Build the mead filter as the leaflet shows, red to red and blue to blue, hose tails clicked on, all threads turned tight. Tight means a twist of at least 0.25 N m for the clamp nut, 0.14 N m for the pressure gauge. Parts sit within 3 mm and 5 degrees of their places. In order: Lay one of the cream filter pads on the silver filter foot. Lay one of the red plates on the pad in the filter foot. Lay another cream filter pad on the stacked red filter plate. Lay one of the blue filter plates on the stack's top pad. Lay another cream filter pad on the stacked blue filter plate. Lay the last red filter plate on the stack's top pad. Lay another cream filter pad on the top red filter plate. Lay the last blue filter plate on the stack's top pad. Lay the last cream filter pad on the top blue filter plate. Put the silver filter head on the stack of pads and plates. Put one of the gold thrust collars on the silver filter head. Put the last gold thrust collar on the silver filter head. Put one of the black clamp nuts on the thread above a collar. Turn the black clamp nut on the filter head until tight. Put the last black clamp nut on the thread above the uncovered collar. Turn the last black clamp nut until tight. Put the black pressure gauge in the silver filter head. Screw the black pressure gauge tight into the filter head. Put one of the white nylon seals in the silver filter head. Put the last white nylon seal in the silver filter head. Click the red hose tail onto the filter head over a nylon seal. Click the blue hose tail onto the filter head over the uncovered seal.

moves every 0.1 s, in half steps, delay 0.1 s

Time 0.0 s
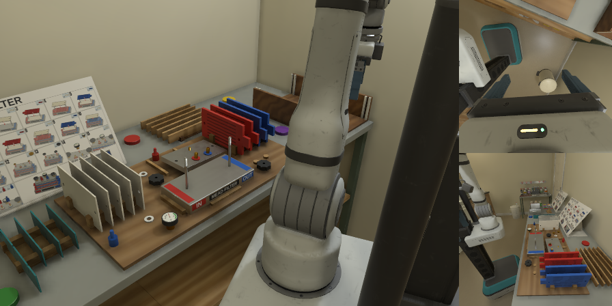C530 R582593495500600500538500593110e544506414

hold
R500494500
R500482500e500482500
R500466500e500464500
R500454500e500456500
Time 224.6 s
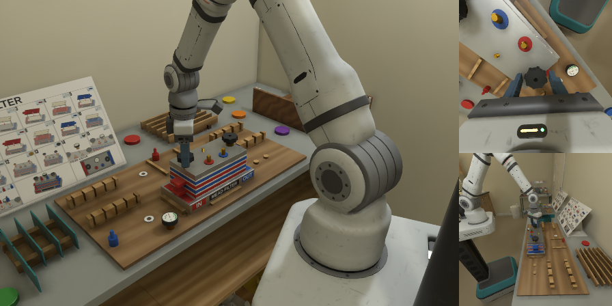C530 R472640485500600500516500401055e510509439

R500500500498388499500
R500500500498390499500
R500500500500390500500
R501500498500390500500
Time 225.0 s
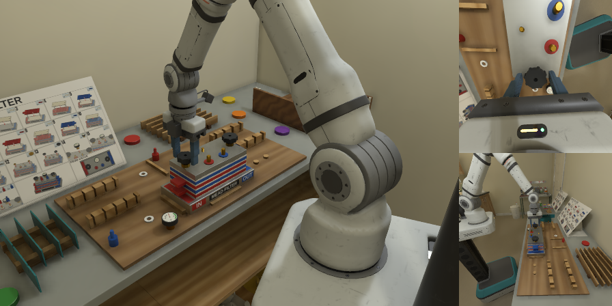C530 R472640485500600500583500445055e510509439

R501498498500388500500
R500500500500388500500
R500500500500390500500
R500500500500390500500
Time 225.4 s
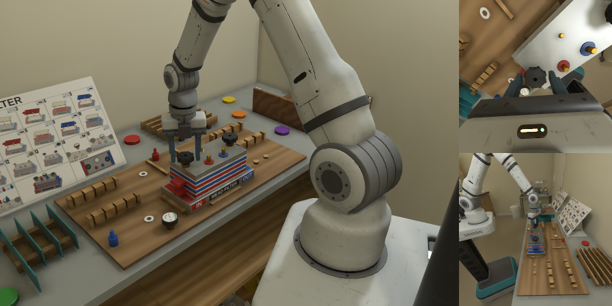C530 R472640485500600500597500525055e510509439

R500498500500388500500
R500500500500388500500
R500500500500390500500
R500500500500390500500
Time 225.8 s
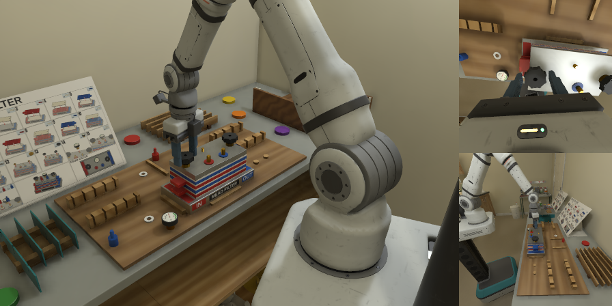C530 R472640485500600500547500588055e510509439

R500500500500390500500
R500500500500388500500
R500500500500388500500
R500498500500390500500
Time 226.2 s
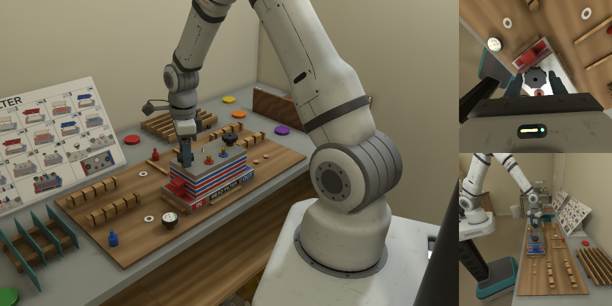C530 R472640485500600500467500594055e510509439

R502498501500390500500
R502500501500388500500
R500500500500392500500
R500500500500408500500
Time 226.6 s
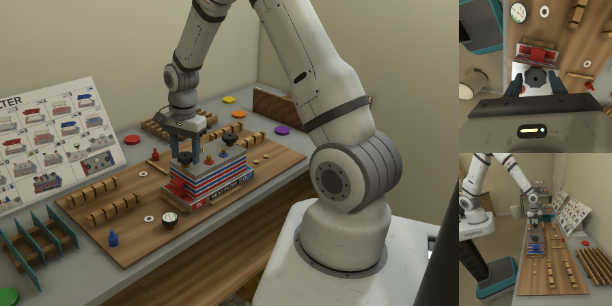C530 R472640485500600500408500540055e510509439

R500500500500430500478
R500500500500462500500
R500500500500496500500
R501500498500530500500
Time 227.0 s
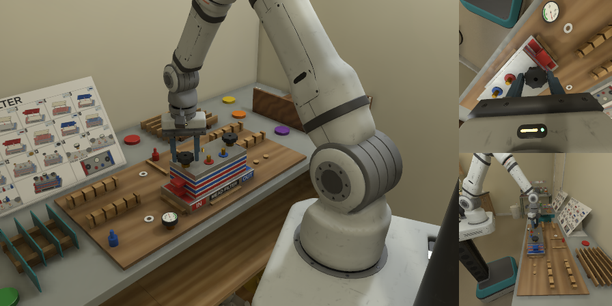C530 R472640485500600500401500489045e510509439

R501500498500558500500
R501500498500584500500
R500500500502602501500
R500500500502610501500
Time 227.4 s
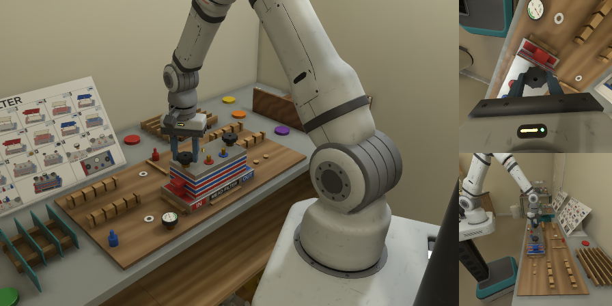C530 R472640485500600500404500527044e510509439

R500500500502610501500
R500500500502610501500
R500500500502610501500
R500500500502612501500
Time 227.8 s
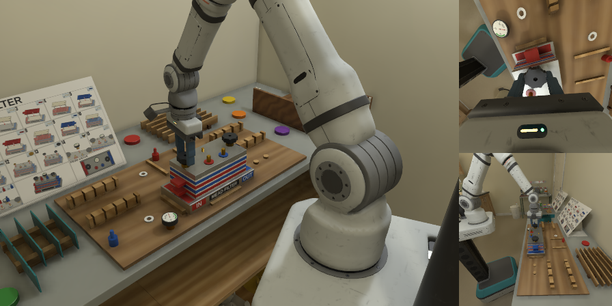C530 R472640485500600500454500589044e510509439

R500500500502612501500
R500500500503610499500
R499500502503610499500
R499500502501612498500
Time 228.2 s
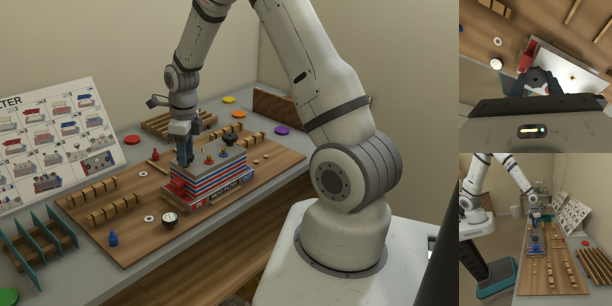C530 R472640484500600500525500597044e510509439

R499500502501612498500
R499500502501610498500
R499500502501610498500
R501500503501612498500
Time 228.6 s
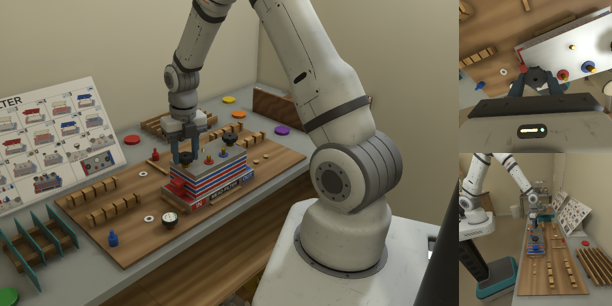C530 R472640484499600500593501538044e510509439

R501500503501612498500
R501500503501610498500
R501500503501610498500
R501500503501610498500
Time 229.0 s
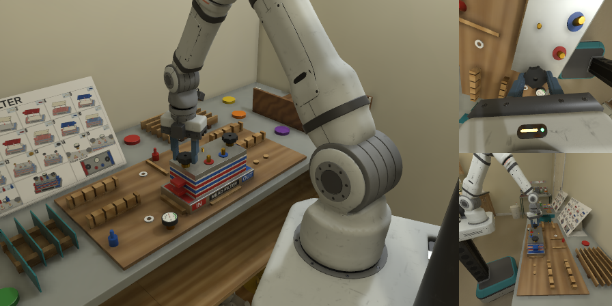C530 R472640484499600500590501457044e510509439

R501500503500610500500
R502500501500612500500
R502500501500612500500
R502500501500610500500
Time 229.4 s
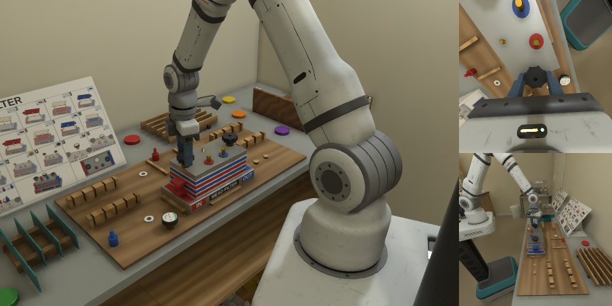C530 R472641484499600500530501405044e510509439

R502500501500608500500
R502500501500594500500
R502500501500572500500
R502500501500540500500
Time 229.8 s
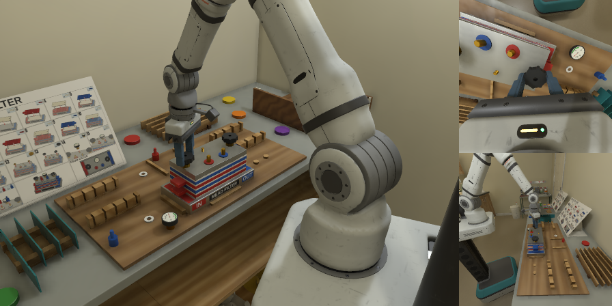C530 R472641485500600501454500411044e509509439

hold
hold
R502498501500496500511
R503498499500490500500
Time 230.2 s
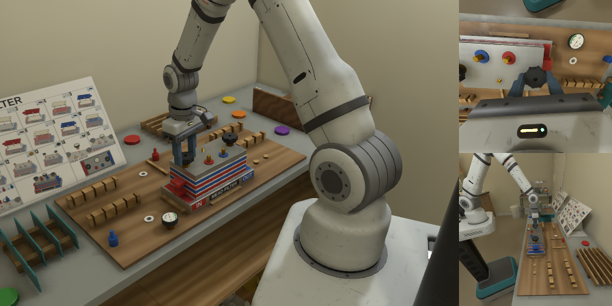C530 R472641485500600501439500421044e509509439

R503500499500468500500
R500500500500442500500
R500500500498416499500
R500500500498400499500
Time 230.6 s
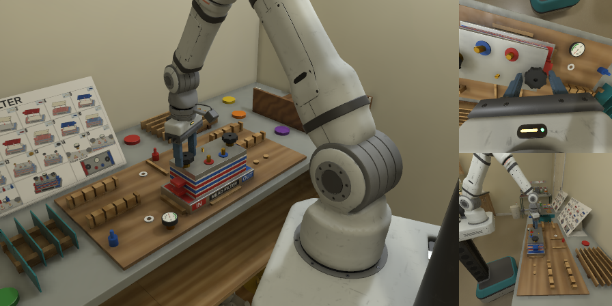C530 R472641485500600501460500409055e510509439

R500500500500392500500
R500498500500388500500
R500498500500388500500
R500500500500390500500
